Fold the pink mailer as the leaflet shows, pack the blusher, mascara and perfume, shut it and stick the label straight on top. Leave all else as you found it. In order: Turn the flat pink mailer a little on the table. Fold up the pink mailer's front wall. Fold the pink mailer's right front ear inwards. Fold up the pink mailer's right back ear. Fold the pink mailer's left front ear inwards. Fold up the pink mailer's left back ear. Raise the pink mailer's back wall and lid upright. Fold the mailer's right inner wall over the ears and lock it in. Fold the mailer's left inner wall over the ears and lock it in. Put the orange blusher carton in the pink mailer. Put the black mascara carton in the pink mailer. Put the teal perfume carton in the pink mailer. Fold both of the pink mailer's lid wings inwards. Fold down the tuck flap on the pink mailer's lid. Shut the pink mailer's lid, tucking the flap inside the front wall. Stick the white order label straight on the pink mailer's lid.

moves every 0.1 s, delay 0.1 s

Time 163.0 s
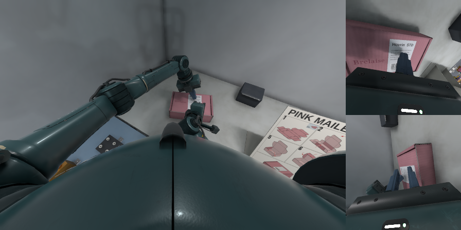C556 R541612335547551572491584447027e563613247 L532622359542591493589458484000e459565310 E500556

R542484489490500502540e521497500 L500511493
R540485490491501502539e519497501 L501509497
R535487492492501501500e515497502
R531489493493500500500e513497503 L500500497
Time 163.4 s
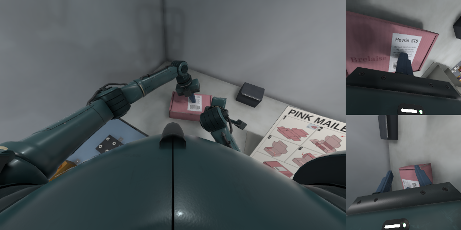C555 R558606330546562564488575435063e571612246 L532625357542590493589457484000e455569309 E500556

R523491494494500500500e510498503 L499496494
R512495497 L498491488
L497489484
L496495480
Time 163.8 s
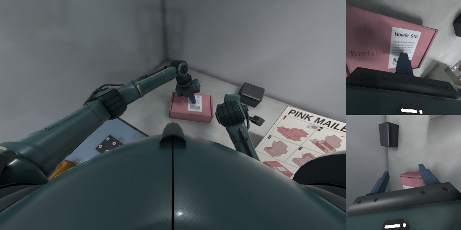C556 R565603328545566560488571430080e575611247 L531622353542590493589457484000e451570309 E500556

L497502482e485506498
L499509489e492504498
L500510496
L500508498
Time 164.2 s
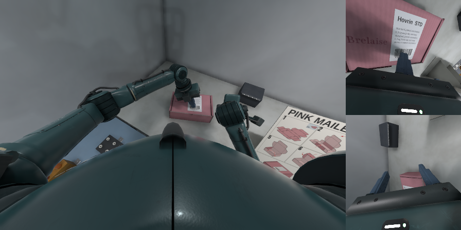C556 R565603328546566559488571430080e575611247 L530624347542590493589457484000e445572308 E500556

L500505499
hold
hold
hold
R502498500500500500530 L500495500
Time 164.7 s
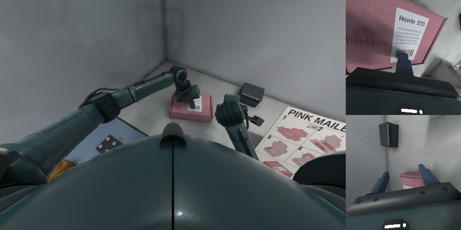C555 R565603328546566559488571430080e575611247 L530625347542590493589457484000e445573308 E500556

R504496500 L499487500500500501540
R506494499 L495480501500500500540
R506494499 L488479502500500500540
R506493499 L474480504500500500539
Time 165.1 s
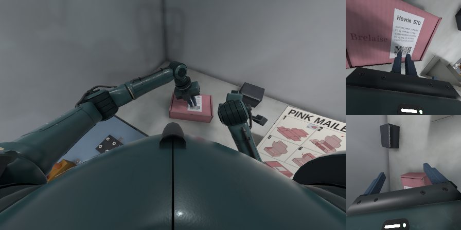C556 R567601328545566560488571430107e575611247 L529619347542590493589457484016e444572308 E500556

R507493499e496501500 L462480505
R506493499e492502498 L455481506
R505495499e492502498 L455481505500500500540
L458483504499500500540
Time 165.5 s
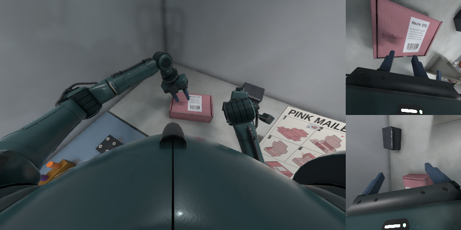C556 R570598327545566559488571430110e574612247 L513611350542591493589458484052e431569309 E500556

L463484503499500500540
L464483502500501500540
L462481501500501500536
L463482501e473489493
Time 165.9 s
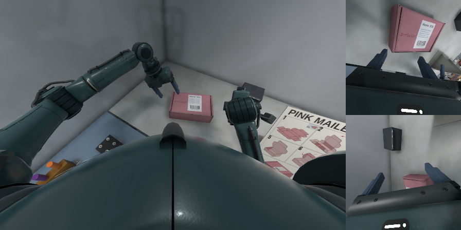C556 R570598327545566559488571430110e573612247 L496603351542590493589457484088e418567306 E500556

L469485501
R500500500 L481490501
hold
hold
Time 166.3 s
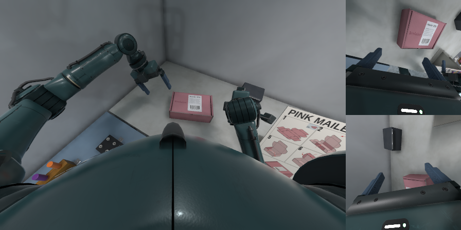C556 R570598327546566559488571430110e574612247 L485598351542590492589457484110e409563304 E500556

L500501501
hold
L500500500
hold
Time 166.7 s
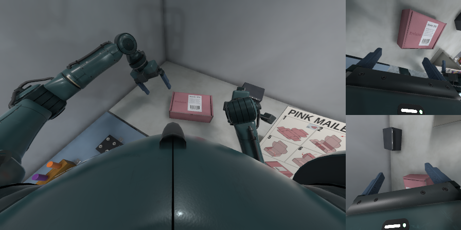C556 R570598327546566559488571430110e573612247 L485598352542590492589457484110e409563304 E500556

hold
hold
hold
hold
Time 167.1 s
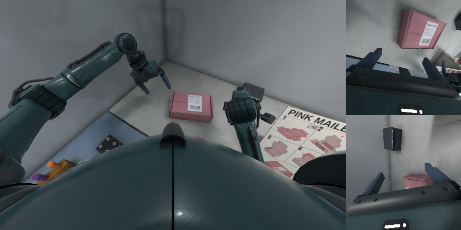C556 R570598327546566559488571430110e573612247 L485598351542590492589457484110e409563304 E500556

hold
hold
hold
hold
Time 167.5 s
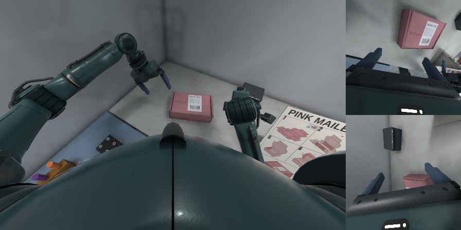C556 R570598327546566559488571430110e573612247 L485598351542590492589457484110e409563304 E500556

done
